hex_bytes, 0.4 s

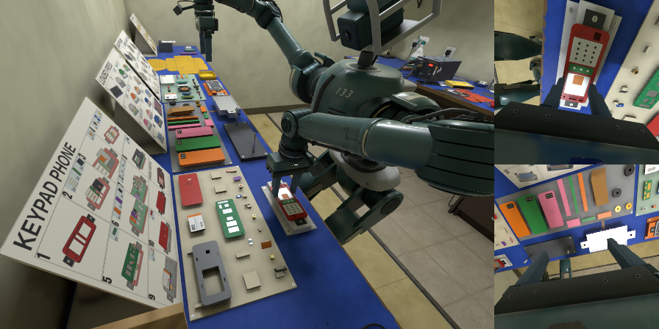R -141 200 945, 0 100 0, -30 0 95, 110. L 127 446 493, 0 100 1, -95 0 -31, 45. Base. Camera 480, 3 59 81, 100 -5 0

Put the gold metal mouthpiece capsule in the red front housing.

8008008008008008000008568B67B4800800800985800800800
